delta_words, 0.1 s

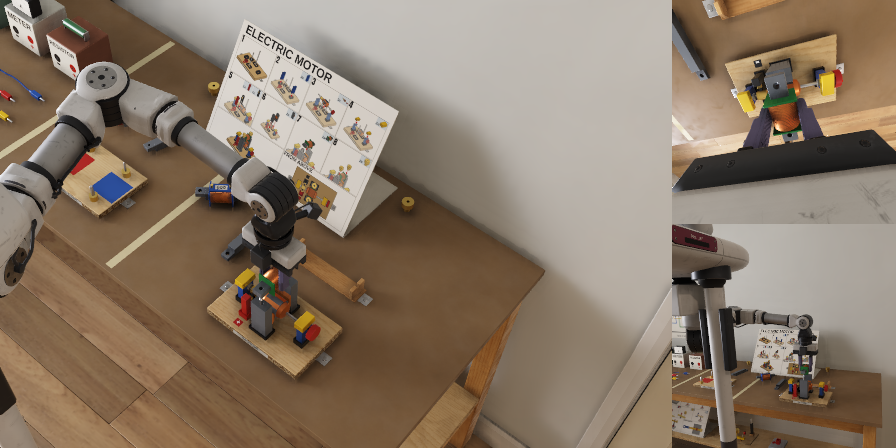R -44 1327 956, 1 100 1, 78 0 -63, 35. Base. Camera 2277, 4 77 63, 100 -5 0

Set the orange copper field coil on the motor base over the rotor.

R right 1 down 4 near 2 close 35 B500500500
